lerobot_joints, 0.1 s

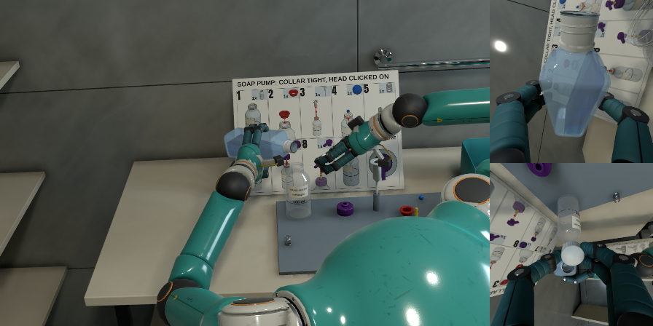R joints 126 115 -93 131 -93 34 111, 527 -275 973, 68 40 -61, -51 86 -1, 22, tips 0 -20 145, 12 21 146, -12 18 146. L joints 91 16 -40 74 -147 24 -153, 687 -219 973, 61 -79 -6, -17 -5 -98, 55, tips 0 38 145, 12 -35 146, -12 -35 146. Torso joints 356. Base. Camera -578 674 1768, 73 -48 -48, -58 -81 -7
{"right_j1.pos": 126.4, "right_j2.pos": 114.8, "right_j3.pos": -93.4, "right_j4.pos": 131.3, "right_j5.pos": -93.0, "right_j6.pos": 34.0, "right_j7.pos": 110.8, "right_grip.pos": 18, "right_thumb_x.pos": 0.0, "right_thumb_y.pos": -20.0, "right_thumb_z.pos": 144.6, "right_index_x.pos": 11.5, "right_index_y.pos": 20.6, "right_index_z.pos": 146.1, "right_middle_x.pos": -11.5, "right_middle_y.pos": 18.4, "right_middle_z.pos": 146.1, "left_j1.pos": 90.9, "left_j2.pos": 15.9, "left_j3.pos": -40.3, "left_j4.pos": 73.9, "left_j5.pos": -147.2, "left_j6.pos": 24.1, "left_j7.pos": -152.9, "left_grip.pos": 44, "left_thumb_x.pos": 0.0, "left_thumb_y.pos": 37.9, "left_thumb_z.pos": 144.8, "left_index_x.pos": 11.5, "left_index_y.pos": -34.5, "left_index_z.pos": 146.2, "left_middle_x.pos": -11.5, "left_middle_y.pos": -34.8, "left_middle_z.pos": 146.0, "t1.pos": 355.5, "forward.pos": 0.0, "left.pos": 0.0, "turn_left.pos": 0.0}

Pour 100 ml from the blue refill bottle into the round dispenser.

{"right_j1.pos": 126.4, "right_j2.pos": 114.9, "right_j3.pos": -93.3, "right_j4.pos": 131.3, "right_j5.pos": -93.0, "right_j6.pos": 34.0, "right_j7.pos": 110.8, "right_grip.pos": 6, "right_thumb_x.pos": 0.0, "right_thumb_y.pos": 8.1, "right_thumb_z.pos": 130.7, "right_index_x.pos": 11.5, "right_index_y.pos": -5.0, "right_index_z.pos": 134.6, "right_middle_x.pos": -11.5, "right_middle_y.pos": -1.8, "right_middle_z.pos": 137.6, "left_j1.pos": 90.0, "left_j2.pos": 16.0, "left_j3.pos": -41.0, "left_j4.pos": 73.9, "left_j5.pos": -149.1, "left_j6.pos": 22.3, "left_j7.pos": -154.1, "left_grip.pos": 32, "left_thumb_x.pos": 0.0, "left_thumb_y.pos": -2.0, "left_thumb_z.pos": 130.8, "left_index_x.pos": 11.5, "left_index_y.pos": -2.6, "left_index_z.pos": 136.6, "left_middle_x.pos": -11.5, "left_middle_y.pos": -4.4, "left_middle_z.pos": 137.1, "t1.pos": 355.6, "forward.pos": 0.0, "left.pos": 0.2, "turn_left.pos": 0.0}
